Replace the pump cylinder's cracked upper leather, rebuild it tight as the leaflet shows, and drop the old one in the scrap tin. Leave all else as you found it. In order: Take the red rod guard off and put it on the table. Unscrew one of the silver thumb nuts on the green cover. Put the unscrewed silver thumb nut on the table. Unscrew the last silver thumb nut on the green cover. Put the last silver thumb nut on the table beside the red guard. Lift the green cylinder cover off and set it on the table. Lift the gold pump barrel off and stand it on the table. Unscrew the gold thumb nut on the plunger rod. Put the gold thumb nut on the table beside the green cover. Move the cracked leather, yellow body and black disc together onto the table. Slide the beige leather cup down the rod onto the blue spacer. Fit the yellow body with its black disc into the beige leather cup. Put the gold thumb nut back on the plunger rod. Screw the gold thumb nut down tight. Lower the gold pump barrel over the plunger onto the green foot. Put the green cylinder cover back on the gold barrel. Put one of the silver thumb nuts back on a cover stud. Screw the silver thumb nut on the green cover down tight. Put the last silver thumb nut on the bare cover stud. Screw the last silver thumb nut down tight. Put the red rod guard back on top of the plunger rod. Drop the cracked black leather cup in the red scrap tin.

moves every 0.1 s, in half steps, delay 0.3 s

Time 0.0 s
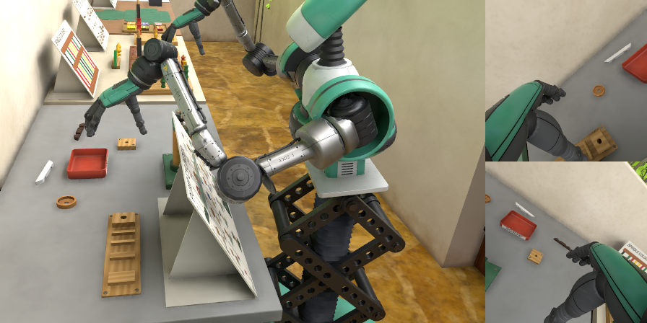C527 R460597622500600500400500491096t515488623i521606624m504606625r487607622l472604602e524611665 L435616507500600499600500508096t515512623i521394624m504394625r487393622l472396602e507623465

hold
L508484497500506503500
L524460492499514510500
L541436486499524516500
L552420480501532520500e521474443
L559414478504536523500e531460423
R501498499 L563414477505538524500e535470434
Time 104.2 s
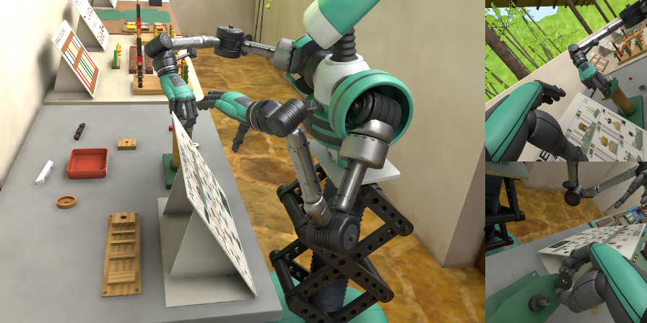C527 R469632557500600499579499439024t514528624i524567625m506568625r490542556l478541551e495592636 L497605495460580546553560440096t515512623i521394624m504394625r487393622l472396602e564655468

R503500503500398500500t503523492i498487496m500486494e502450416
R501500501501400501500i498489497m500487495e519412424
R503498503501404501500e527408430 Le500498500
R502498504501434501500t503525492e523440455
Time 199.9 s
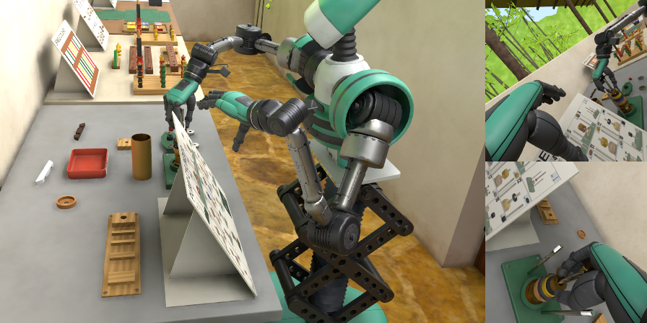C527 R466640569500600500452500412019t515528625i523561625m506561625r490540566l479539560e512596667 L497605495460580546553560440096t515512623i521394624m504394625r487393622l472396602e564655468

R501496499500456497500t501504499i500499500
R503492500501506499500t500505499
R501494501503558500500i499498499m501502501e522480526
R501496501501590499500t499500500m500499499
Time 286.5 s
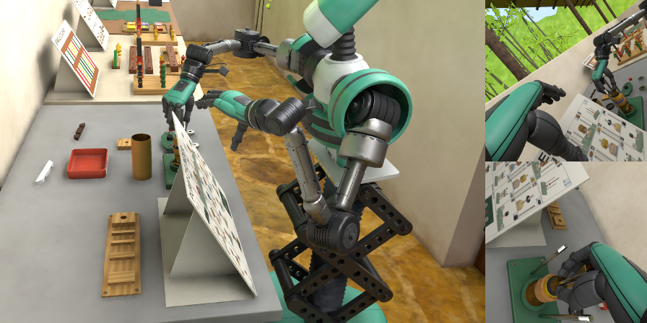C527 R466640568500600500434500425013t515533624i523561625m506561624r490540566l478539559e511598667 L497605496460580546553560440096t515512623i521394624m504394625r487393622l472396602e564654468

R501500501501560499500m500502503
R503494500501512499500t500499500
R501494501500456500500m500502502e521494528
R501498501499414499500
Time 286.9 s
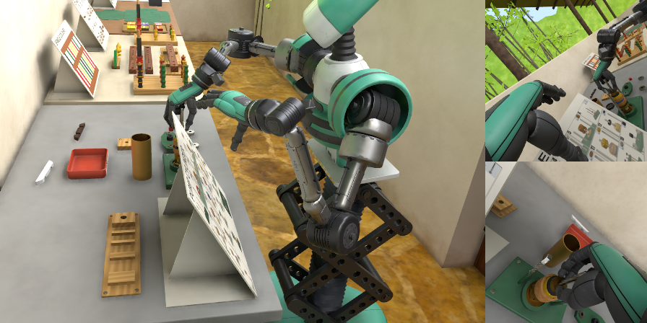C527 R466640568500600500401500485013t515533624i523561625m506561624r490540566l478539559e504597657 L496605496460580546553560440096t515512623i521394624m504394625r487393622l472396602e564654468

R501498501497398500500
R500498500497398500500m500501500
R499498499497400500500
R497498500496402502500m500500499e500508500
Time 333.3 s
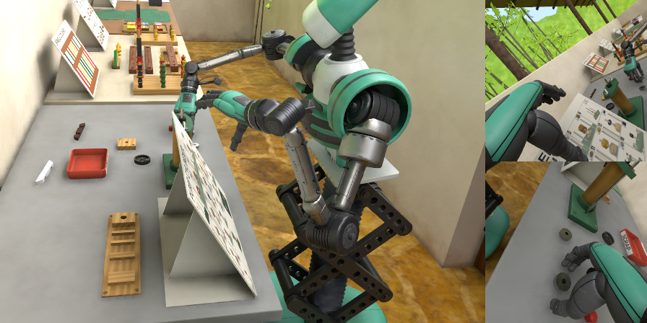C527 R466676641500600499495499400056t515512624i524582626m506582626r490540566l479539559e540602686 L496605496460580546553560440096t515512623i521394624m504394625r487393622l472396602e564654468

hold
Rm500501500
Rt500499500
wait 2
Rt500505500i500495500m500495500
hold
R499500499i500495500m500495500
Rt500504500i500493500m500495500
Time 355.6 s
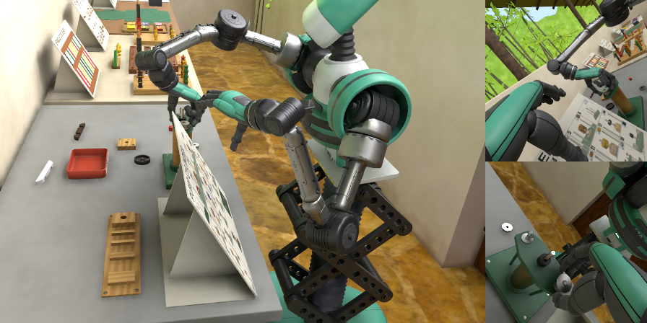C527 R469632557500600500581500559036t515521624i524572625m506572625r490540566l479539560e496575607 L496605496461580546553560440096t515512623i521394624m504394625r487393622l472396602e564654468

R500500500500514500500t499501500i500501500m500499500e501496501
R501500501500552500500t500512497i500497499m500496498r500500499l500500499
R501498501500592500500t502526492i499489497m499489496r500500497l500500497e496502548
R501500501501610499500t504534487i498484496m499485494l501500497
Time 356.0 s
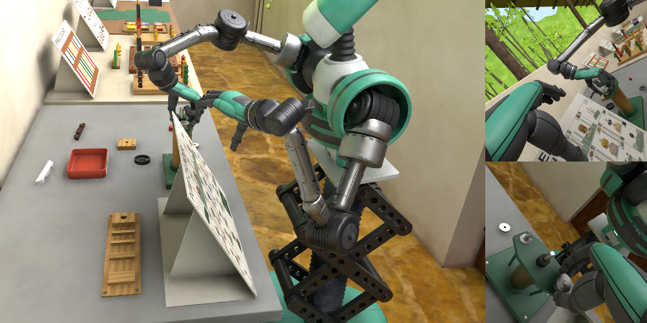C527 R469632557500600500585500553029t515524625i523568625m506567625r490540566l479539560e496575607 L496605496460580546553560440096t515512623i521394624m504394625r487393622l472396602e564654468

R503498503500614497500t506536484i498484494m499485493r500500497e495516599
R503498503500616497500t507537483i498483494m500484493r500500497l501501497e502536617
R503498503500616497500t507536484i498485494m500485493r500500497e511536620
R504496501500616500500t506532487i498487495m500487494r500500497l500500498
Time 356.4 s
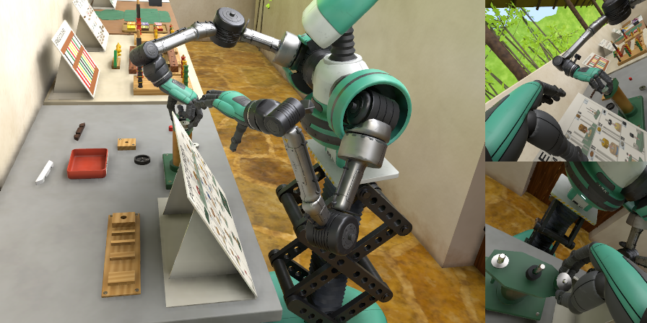C527 R469632556500600500598500481023t513527624i523565625m505565624r490540563l479539557e495576622 L496605496460580546553560440096t515512623i521394624m504394625r487393622l472396602e563655468

R504498501500616500500t505525491i498489497m500490496r500500497l500500498
R503498500500616500500t505520494i498492498m500492497l500500498e548476592
R504498498499614499500t505517495i498493498m500494498r500501497l500501498e549458568
R504498498499602499500t504514496i498493498
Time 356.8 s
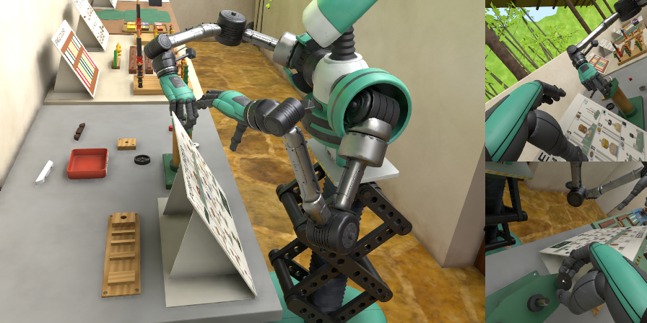C527 R469632556500600501549501413023t513528624i524566624m505566624r491540560l479540554e499579645 L496605496461580546553560440096t515512623i521394624m504394625r487393622l472396602e564654468

R503498497499592499500t504513496i499494498m501495498l500501499e543428516
R504498496500586500500t503515496i499493498m501494498r499501499l500501499
R504498496500580500500t504523492i499490497m500491496
R503498497500576500500t506534486i498484495m499485494r499502499e531424461
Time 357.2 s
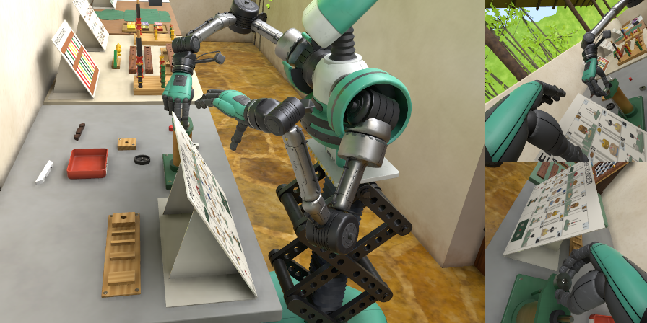C527 R468632557501600500475500403024t514527624i523566625m506566624r491541557l479541552e509568655 L496605496461580546553560440096t515512623i521394624m504394625r487393622l472396602e564654468

R503500497501576501500t507536484i498484494m499484493e513456466
R503500497501582501500t507538484i497482494m500482493e489492471
R500498497501590501500t507536485m500483493e477500460
R500498497503600500500t507533487i498483495m500484494
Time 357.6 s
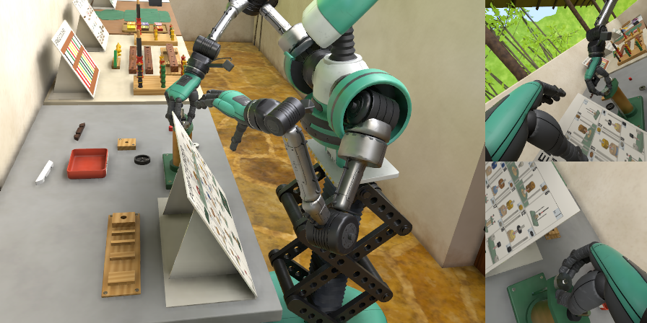C527 R469632557501600500426501433023t514528623i524566624m505565624r490543556l478541551e515554649 L496605496460580546553560440096t515512623i521394624m504394625r487393622l472396602e564654468

R500500497503608500500t505529489i498486496m500487495
R500500497503614500500t503523492i499489497m501490497e491470387
R500500497501614499500t503519495i498491498m500493498
R500500497503580500500t503515496i499493498m500494498
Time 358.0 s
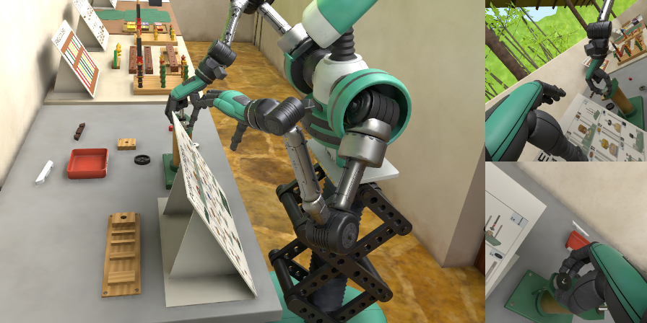C527 R469632557501600499400501500023t515528624i524566625m505565624r490543556l478541551e511551635 L496605496460580546553560440096t515512623i521394624m504394625r487393622l472396602e564654468

R501500499503534500500t503511498i499495499m500496499
Rt503508498i499496499m501497499
Rt503510498i499495499m500496499
R501500499500500500500t502512497i499494498m500495498
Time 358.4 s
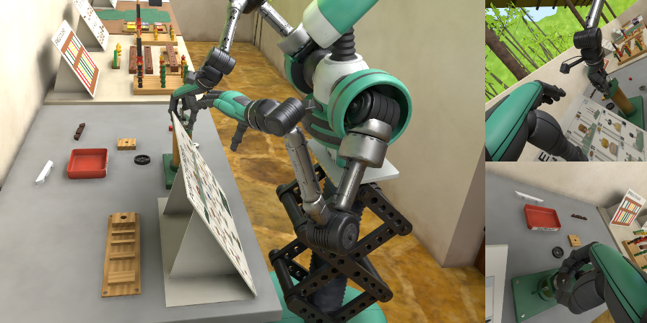C527 R469632556500600500416500554024t514527624i524566625m506566625r490543556l478541551e510549620 L496605496460580546553560440096t515512623i521394624m504394625r487393622l472396602e564654468

R499500499500498500500t501505499i500497499m500498499
R499500499500494500500t500499500i500499500m501500500
R499500499500462500500t500499500i500501500m500501500e507496531
R499500499499418501500t500498500i500502500m500502500
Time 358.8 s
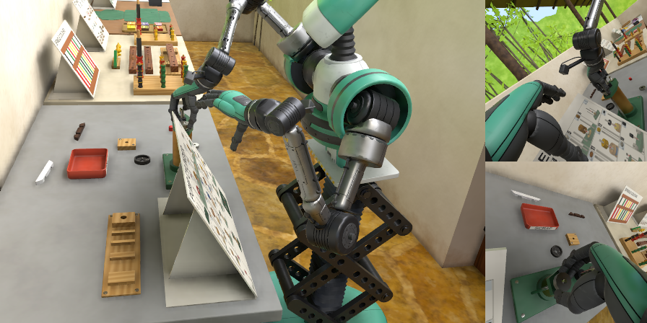C527 R469632556500600500416500554025t515527624i524567625m506566625r490543556l478541551e509549620 L496605496460580546553560440096t515512623i521394624m504394625r487393622l472396602e564654468

R501500499497392500500t500498500i500503500m500502500e509516604
R501500501497386500500t500496500i500504500m500504500
R501498501499392501500m500504500e508542603
R501498501499400501500r500499502l500499502
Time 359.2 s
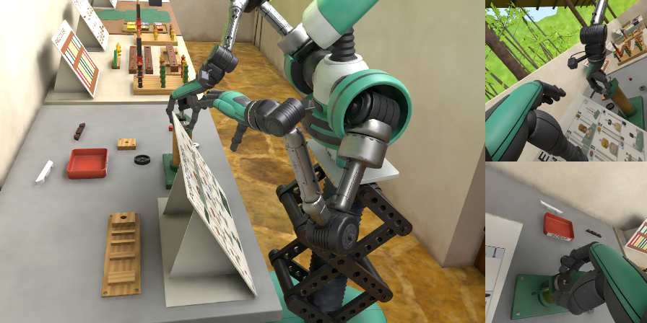C527 R469632556501600500400501505030t515524624i524569625m506569625r490543556l478541551e511550633 L496605496460580546553561440096t515512623i521394624m504394625r487393622l472396602e563654468

R501500499499406501500m500501500r500500504l500499503e501550569
R500498500497412500500r500499503e491568557
R499498501497416500500t500501500i500501500r500498506l501499505e480590550
R499500504497416500500e473606535
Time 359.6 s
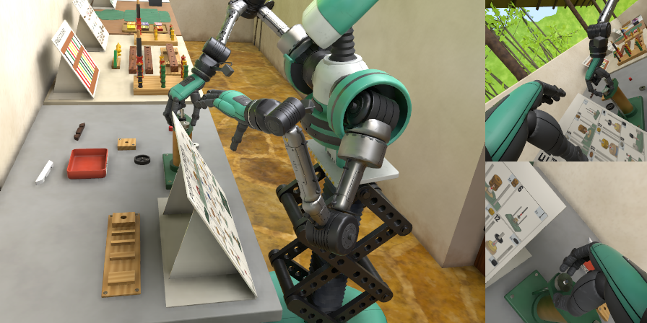C527 R469632556500600501424501435036t515521624i524571625m506572625r490542558l478541553e511560651 L496605496460580546553560440096t515512623i521394624m504394625r487393622l472396602e563654468

R499500504497412500500r500499505l500500503e468610511 Le500498500
R499502504500408500500r500500502l500500502e464606488
R499502504500400500500r500500502
R500500503499390499500
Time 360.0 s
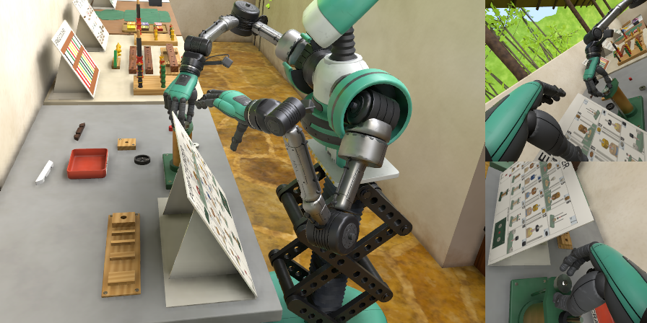C527 R469631556500600500478500402036t515521624i524572625m506572625r490540564l478540558e506581657 L496605496460580546553560440096t515512623i521394624m504394625r487393622l472396602e564654468

R503498500499384499500l501500501
R503500500499384499500e459512401
R501500499501384499500e468494393
R501500499501384499500
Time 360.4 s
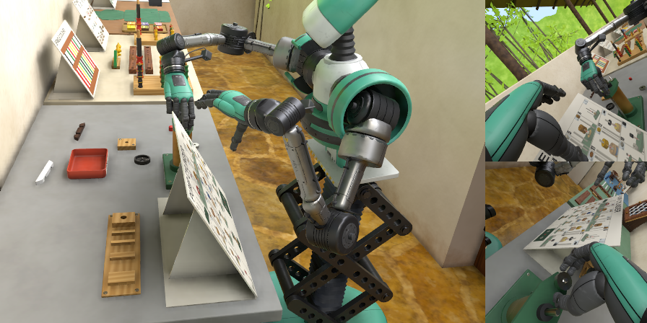C527 R469632557499600499555500416036t515522624i524572625m506572625r490540566l479539559e497593645 L496605496460580546553560440096t515512623i521394624m504394625r487393622l472396602e564654468

R501498499501384501500e485486390
R503500500501384501500e498456402
R503498500501390501500e511416412
R501498499501400501500e523404423
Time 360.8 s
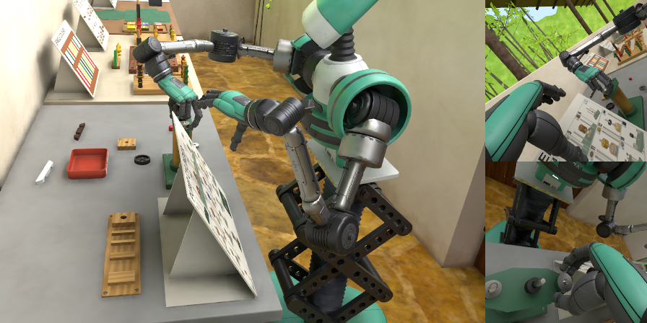C527 R469632557500600498599500487036t515522624i524572625m506572625r490540566l479540559e492592623 L496605496460580546553560440096t515512623i521394624m504394625r487393622l472396602e564654468

R499496501501426501500e525430447
R500496503503464500500
hold
hold
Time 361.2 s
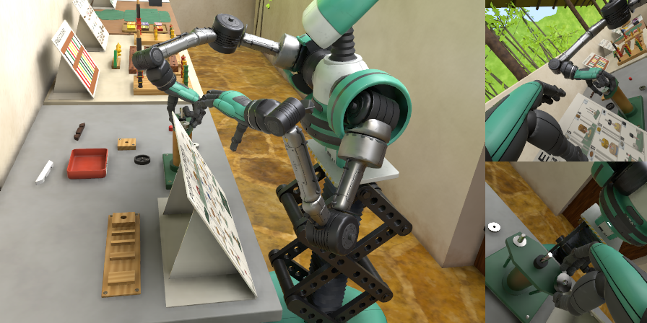C527 R469632556500600499583500555036t515522624i524572625m506572625r490540566l479540559e495575608 L496605496460580546553560440096t515512623i521394624m504394625r487393622l472396602e564654468

hold
R501500499500502500500t500505500i500496500m500495500
R501500499500506500500
R500500500500508500500t500502500i500496500m500495500
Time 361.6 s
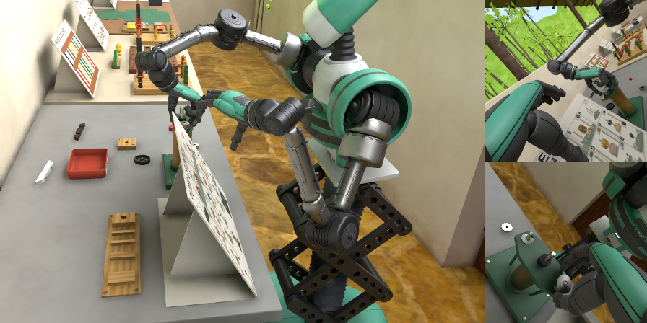C527 R469632557501600500581500559036t515522624i524572625m506572625r490540566l479540559e496575607 L496605496461580546553560440096t515512623i521394624m504394625r487393622l472396602e564654468

R500500500500514500500t500499500i500496500m500497500
R501498501500552500500t500506499i500499500e498500523 Le500502500
R501498501500592500500t502524493i499492498m500491496r500500498l500500498
R501498501501610499500t505540483i498484494m499484492r500500497
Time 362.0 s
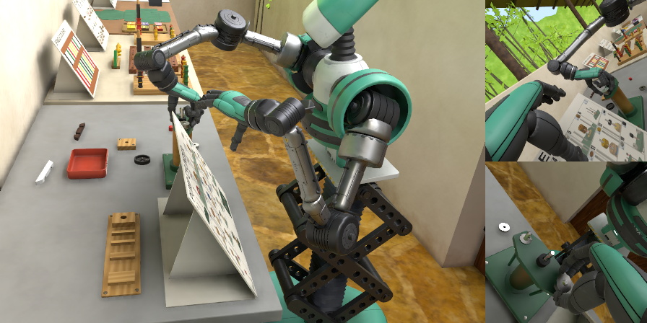C527 R469632557501600500585500553029t515523625i524567625m506567625r490540566l479540559e495575607 L496605496460580546553560440096t515512623i521394624m504394625r487393622l472396602e564654468

R503498503501614499500t507543480i497481493m499481491r500500497l500500497e497516596
R503498503501616499500t507541481r500500497e504530616
R503496503499616499500t507538483i497482494r500500497l501501498
R504496501499616499500t507533486i498485495m500485494r500500497l501501498
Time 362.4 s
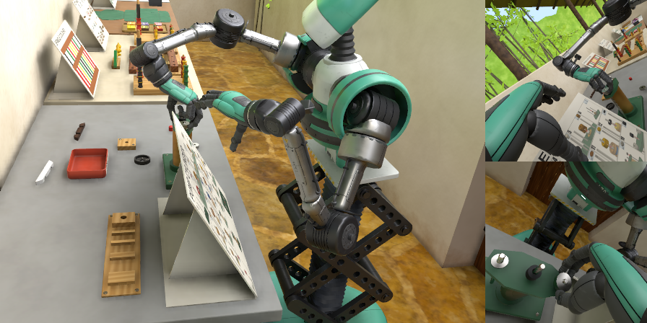C527 R469632556500600501598500481023t513527624i524566624m506565624r490540564l479540557e494577622 L496605496461580546553560440096t515512623i521394624m504394625r487393622l472396602e564654468

R504496501499616499500t506527491i499489497m500488496r500500497l500501498e541476599
R503498500499616499500t506521494i499491498m500491497l500500498
R504498498500614500500t505517495i499493498m499493497r500501497l500500498e553446563
R504498498500604500500t504513497i499495499m500494498l500501498
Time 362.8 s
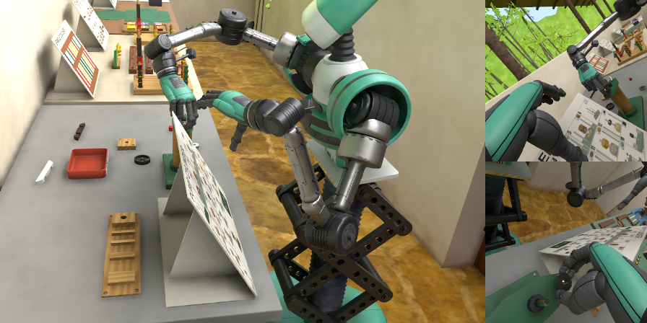C527 R468632556500600501549500413023t513528624i524566625m506566625r490540560l479541554e500577645 L496605496461580546553560440096t515512623i521394624m504394625r487393622l472396602e563654468

R504498496499594499500t503511498i499496499m500496499l500501498e550416505
R504500496499584499500t503512497i499495498m500494498r500501499
R504500496500574500500t504518495i499493498m500493497
R504500496501568501500t505520494i499493498m500492497r500501499e558388420
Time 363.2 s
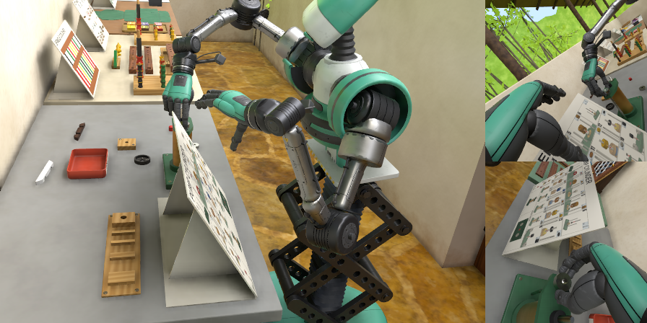C527 R468632556501600500474500404025t514526624i523566625m506565625r490541557l478541552e510564653 L496605496461580546553560440096t515512623i521394624m504394625r487393622l472396602e564654468

R504500496501568501500t506526491i499490497m500490496r500501499e557402410
R503500497501570499500t506529490i499489497m499488496e540438425
R503500497501574499500r499501499e515472449
R503500497503578500500e490496464
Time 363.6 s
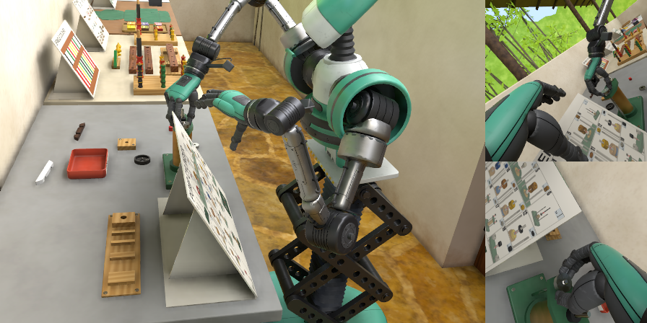C527 R468632557500600500428500430024t513526624i523566624m506565624r490542556l478542551e521543639 L496605496461580546553560440096t515512623i521394624m504394625r487393622l472396602e563654468

R501500496503592500500t507525492m500488496e462518467
R500500497501606501500t506522493i498490497m500490496e439540462
R500500497503614500500t505520494i498492498m500492497e437546444
R501500499501610499500t504517495i499493498m500493497
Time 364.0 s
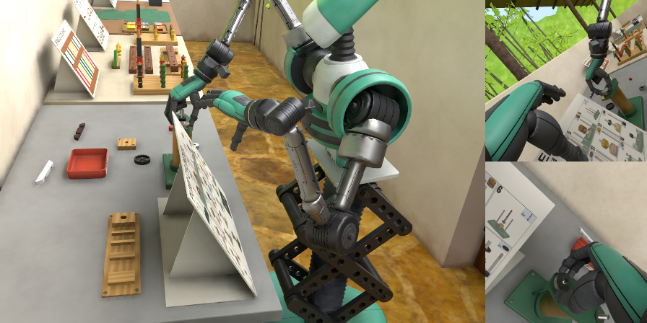C527 R468632557501600500401501483023t513527624i524566625m505565625r490543556l478542551e520541631 L496604496460580546553560440096t515512623i521394624m504394625r487393622l472396602e564654468

R501500499503572500500t504516496
R500500497503528500500m500494498
Rt504518495i499492498m500492497
Rt504520494i498490498m500491497
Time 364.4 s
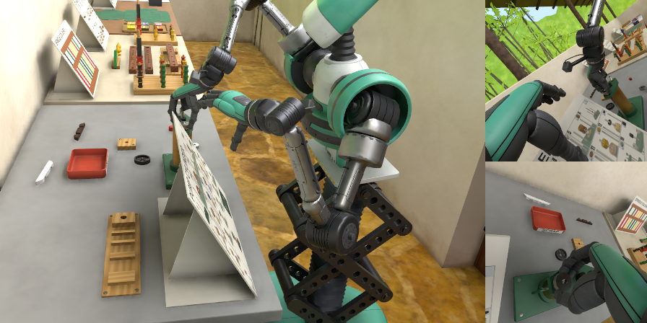C527 R469632557500600499415500553024t515527624i524567625m505565625r489543556l478542551e511547619 L496605496460580546553560440096t515512623i521394624m504394625r487393622l472396602e564654468

Rt503517495i499492498m500493497
R500500497500498500500t501506499i500497499m500497499
R501500499500490500500t500499500i500501500m500501500
R499500499500452500500i500501500m500501500
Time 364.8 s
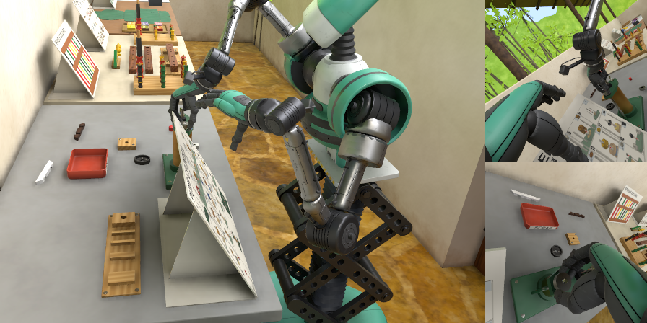C527 R469632557500600500416500555024t515527624i523567625m505565625r489543556l478542551e511547618 L496605496460580546553560440096t515512623i521394624m504394625r487393622l472396602e564654468

R499500499499410501500t500498500i500502500m500502500
R500498500497388500500t500498500i500502500m500502500e494538620
R501498501497386500500t499496500i500504500m500503500
R501500501499394501500i500501500m500503500
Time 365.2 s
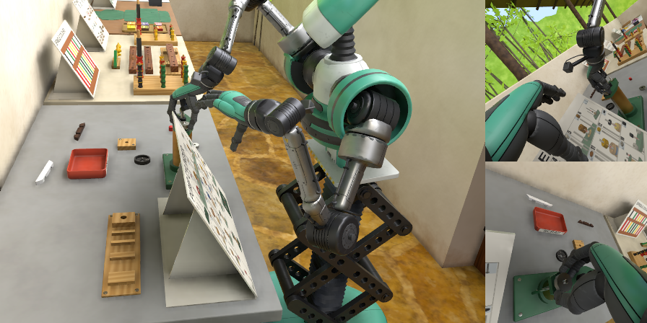C527 R468632556500600500403500522028t515525624i524568625m505568625r489543556l478542551e511548627 L496605496460580546553561440096t515512623i521394624m504394625r487393622l472396602e564654468

R501500501499402501500t500497500i500501500r500499502l500499502e507548580
R500500500499406501500t500499500m501501500r500499504l501498503
R500498500496412502500i500501500m501501500r501497505l501498505e492570555
R500498503497414500500r500499506e479596546
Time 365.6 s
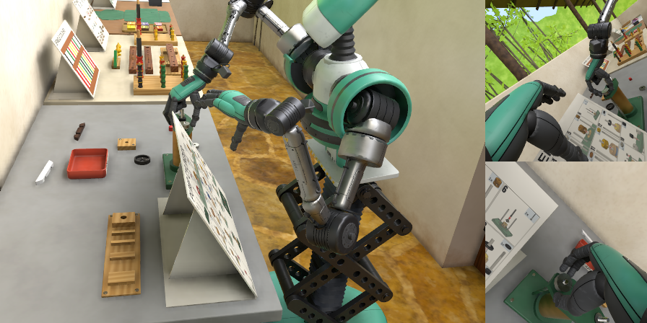C527 R469632556501600501416501446035t515521624i524571625m505571625r490542556l478541551e511559649 L496605496460580546553560440096t515512623i521394624m504394625r487393622l472396602e564654468

R499500504497412500500t500501500r500500504e468614525
R499502504499410499500r500501503l500500502e466614504
R499500504500406500500r500500502e462596476
R500500503500396500500r500500502l500500502
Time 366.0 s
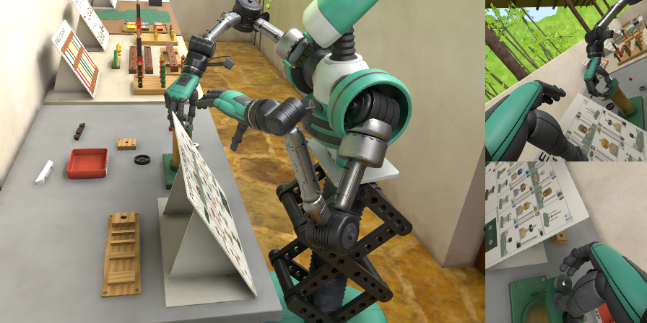C527 R469632556500600500467500406036t515521624i524572625m506572625r490540563l479539556e507578658 L496605496460580546553560440096t515512623i521394624m504394625r487393622l472396602e564654468

R503500500499386499500
R504500498499384499500r500500501l500500501
R501500499499384499500l501500501e463504399
R500500500500384500500e470486392
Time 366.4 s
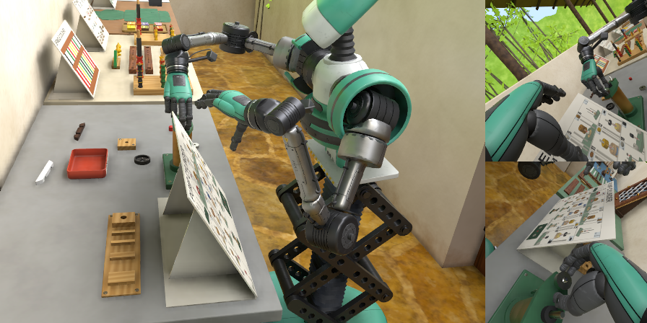C527 R469632557499600500541500409035t515521624i524572625m506572625r490541565l478539559e499593649 L496605496460580546553560440096t515512623i521394624m504394625r487393622l472396602e563654468

R501498499500384500500
R504500498503384500500e488474390
R504500498503384500500e502440401
R501496499501388501500e517408412
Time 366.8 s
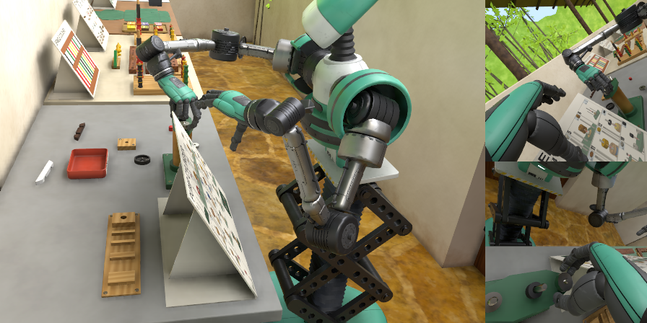C527 R469632557500600498596500472035t515521624i524572625m506572625r490540566l479539559e492593627 L496605496460580546553560440096t515512623i521394624m504394625r487393622l472396602e563654468

R500496500501400501500e523410426
R500496503501440501500e518446457
R501496501501478501500
hold
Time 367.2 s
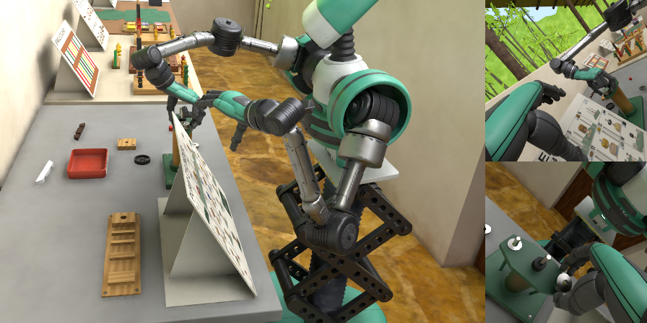C527 R469632557501600499586500551035t515521624i524572625m506572625r490540566l479539559e495577609 L496605496461580546553560440096t515512623i521394624m504394625r487393622l472396602e563655468

R499500501
hold
hold
hold
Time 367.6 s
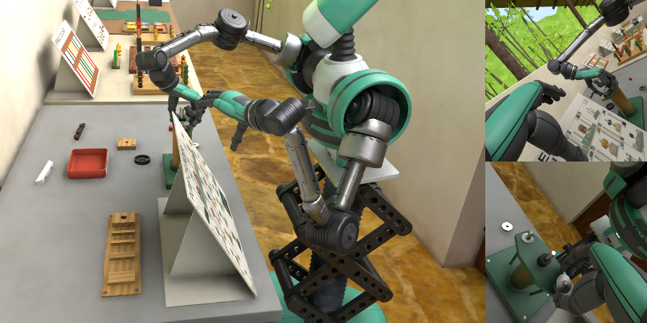C527 R469632557500600499581500559035t515521624i524572625m506572625r490540566l479539559e496575607 L496605496461580546553560440096t515512623i521394624m504394625r487393622l472396602e563654468

R501500499
hold
hold
hold
R501498501500502500500t500505500i500496500m500496500
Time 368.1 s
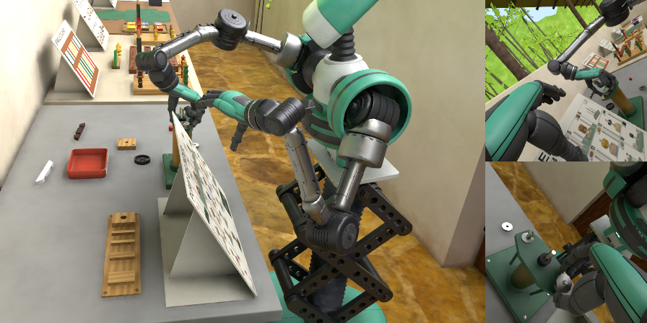C527 R469632557500600499581500559035t515521624i524572625m506572625r490540566l479539559e496575607 L496605496460580546553560440096t515512623i521394624m504394625r487393622l472396602e563654468

R501498501500506500500
R500500500500508500500t500505500i500496500m500496500
R500500500501514499500t500502499i500501500m500501500
R501500501501552499500t501512497i499496499m500496499r500500499l500500499e496502521
R501500501500592500500t503528491i498489497m500489496r500500497l500500498
R503498503500610500500t506541482i498481494m499481492l500500497e498498575 Le500498500
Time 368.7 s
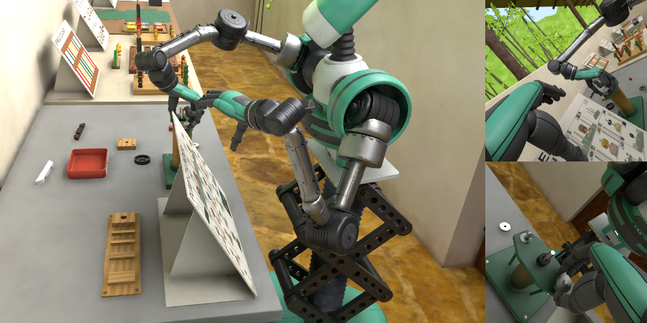C527 R469632556500600500584500555029t514524625i524568625m506568625r490540566l479539559e495575607 L496605496460580546553560440096t515512623i521394624m504394625r487393622l472396602e563654468

R504498504500614497500t508543479i498480493m499482492r500500497e499514598
R504498504500616497500t509543479i497480493m499482492r500500497l501501498e501534616
R504496504500616497500t511540482i497482494m500484493l501501498
R506496503500616500500t511533487i497485496m500487495r500500497l501501498
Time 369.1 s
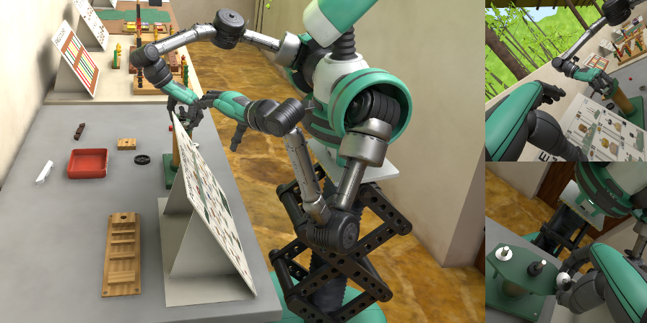C527 R469632556499600500600501492022t511527624i524565624m506565624r490540563l479539557e495576622 L496605496461580546553560440096t515512623i521394624m504394625r487393622l472396602e564654468

R506498500500616500500t511525492i498489497m500490497l500500498e541478599
R506498500499616499500t510518495i498493498m500494498r500501497l500500498
R506498500499614499500t509513497i498495499m500496499l500500498e553450566
R507498498499604499500t508510498i499496499m501498499r500501498l500501498
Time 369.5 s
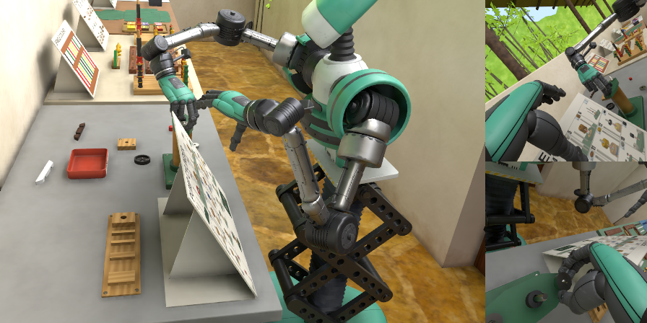C527 R468633556500600501558501419022t509528623i524565625m506565624r490540560l479540554e500577645 L496605496461580546553560440096t515512623i521394624m504394625r487393622l472396602e563654468

R507500496499594499500t506508499i499497499m501499500r500501498e550414505
R508500494500584500500t505507499
R508500494500574500500t506512497i499496499m500498499r499501500
R505500494500568500500t506518495i499493498m500495498r499501500
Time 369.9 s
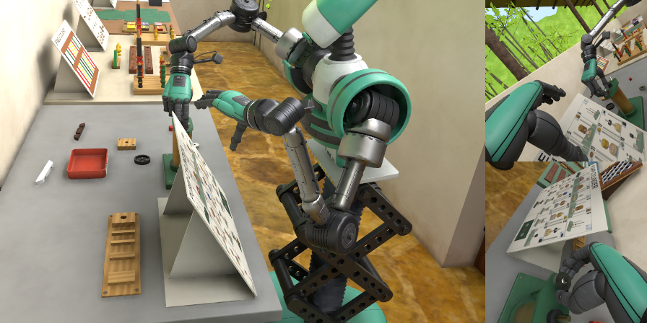C527 R468632557500600500482500402025t513526624i523567625m506565625r490541557l479541552e510564653 L496605496461580546553560440096t515512623i521394624m504394625r487393622l472396602e563654468

R504500496501568499500t506520494i499492498m500494497e555406412
R504500496501570499500t507526492i499490497m500491497e541434421
R504500496503574500500t507527491i499488496m499489496r500501499e515470446
R504500496501578501500t508528490i499487496e489496465
